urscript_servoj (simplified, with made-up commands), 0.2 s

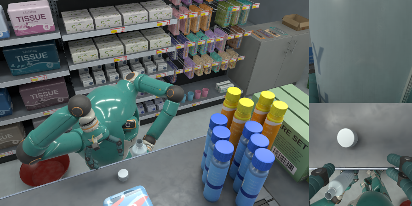R joints 57 125 3 98 -51 114 -16, 262 -416 1339, 32 0 -95, -71 -66 -24, 78, tips 0 -48 146, 12 47 147, -12 47 147. L joints 122 10 -124 118 -44 -71 -116, 288 -247 1027, 18 -98 2, -98 -18 3, 13, tips 0 19 143, 12 -10 142, -12 -12 143. Torso joints 473. Camera 641 -889 2078, -30 71 -64, 92 39 1
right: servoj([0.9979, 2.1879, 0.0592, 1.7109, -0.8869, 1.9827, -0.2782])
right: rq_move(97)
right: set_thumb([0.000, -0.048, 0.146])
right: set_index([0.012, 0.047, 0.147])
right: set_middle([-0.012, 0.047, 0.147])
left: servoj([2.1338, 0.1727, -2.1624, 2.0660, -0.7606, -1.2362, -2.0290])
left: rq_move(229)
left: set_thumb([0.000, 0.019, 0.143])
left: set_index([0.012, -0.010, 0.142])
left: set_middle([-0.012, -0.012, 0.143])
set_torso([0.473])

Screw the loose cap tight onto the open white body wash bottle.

right: servoj([0.7018, 2.2828, 0.1476, 1.5969, -0.8322, 1.9301, -0.4983])
right: set_thumb([0.000, -0.049, 0.146])
right: set_index([0.012, 0.048, 0.147])
right: set_middle([-0.012, 0.048, 0.146])
left: servoj([2.1398, 0.1757, -2.1614, 2.0694, -0.7543, -1.2280, -2.0257])
left: rq_move(255)
left: set_thumb([0.000, -0.005, 0.132])
left: set_index([0.012, 0.001, 0.139])
left: set_middle([-0.012, -0.001, 0.140])
